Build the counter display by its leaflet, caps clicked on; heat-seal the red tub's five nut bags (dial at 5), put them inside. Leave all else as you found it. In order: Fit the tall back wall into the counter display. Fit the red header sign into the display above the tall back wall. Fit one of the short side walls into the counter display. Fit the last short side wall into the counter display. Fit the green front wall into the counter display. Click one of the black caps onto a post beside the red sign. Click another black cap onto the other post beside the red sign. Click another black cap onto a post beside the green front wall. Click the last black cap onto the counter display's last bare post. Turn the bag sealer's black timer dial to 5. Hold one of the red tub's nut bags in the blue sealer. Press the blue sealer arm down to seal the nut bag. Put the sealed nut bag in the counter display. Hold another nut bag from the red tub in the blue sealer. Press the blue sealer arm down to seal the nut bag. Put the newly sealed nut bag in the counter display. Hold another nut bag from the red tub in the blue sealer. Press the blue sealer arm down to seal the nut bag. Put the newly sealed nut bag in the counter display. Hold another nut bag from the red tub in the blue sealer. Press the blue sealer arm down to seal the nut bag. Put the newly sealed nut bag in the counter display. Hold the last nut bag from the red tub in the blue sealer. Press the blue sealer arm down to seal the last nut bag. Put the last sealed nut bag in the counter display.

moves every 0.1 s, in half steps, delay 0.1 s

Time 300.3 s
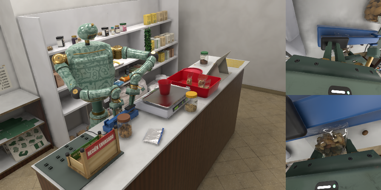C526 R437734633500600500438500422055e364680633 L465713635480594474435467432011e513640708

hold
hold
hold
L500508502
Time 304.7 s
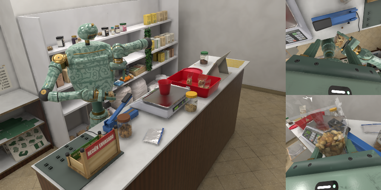C526 R437690632597517519519504402055e313669613 L443656630493600495409492459077e497604684

R510474493499482474500 L464486502509524486500
R506482496499488482500 L476488501507516490500
R502488502501492490500 L488494501504508496500
L496496502
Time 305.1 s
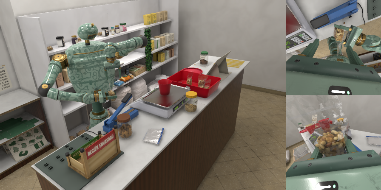C526 R439686631596503529529500404055e318659608 L437653630500600500404500471084e490599678

hold
hold
hold
L498500502
hold
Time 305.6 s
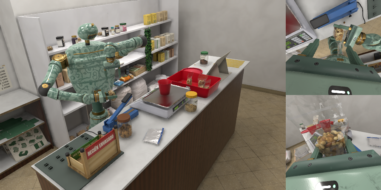C526 R439686631596503529529500404055e318659608 L437653630500600500404500471084e490599678

L500500502
R500498502
hold
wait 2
L488522497
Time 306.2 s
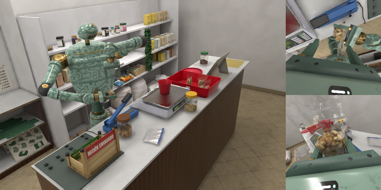C526 R439686631596503529529500404055e318659608 L437653630500600500404500471084e490599678

L476544495
R498500500 L472560492
L476562493
L486558497
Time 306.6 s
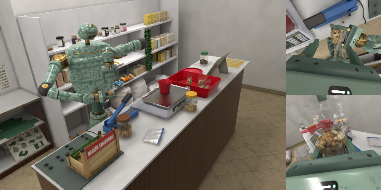C526 R439686631596503529529500404055e318659608 L432665628500600501404500471084e488605673

L494546502498500500460
L498524502498500502460
L496506500500500502460
L496500500500500500460
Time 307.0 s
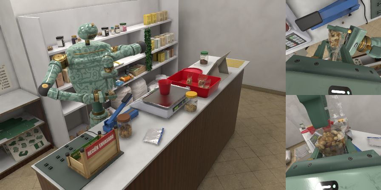C526 R439686631596503529529500404055e318659608 L431671628500600500404500471018e489609672

L498500500500502500467
hold
L502498502500500500500
L500498502
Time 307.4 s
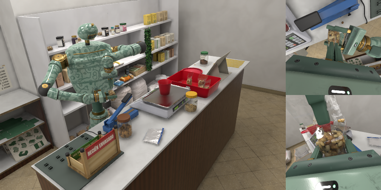C526 R439686631596503529529500404055e318659608 L431671628500600500404500472002e488609671

hold
hold
hold
R500498502500500500540
R500498502500500500540
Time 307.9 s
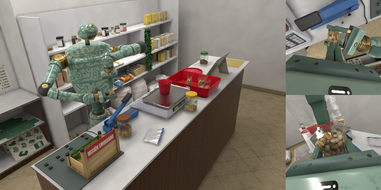C526 R439686631596503529529500404056e318659608 L431671628500600500404500471002e488609671

R500500500500500500530
hold
hold
hold
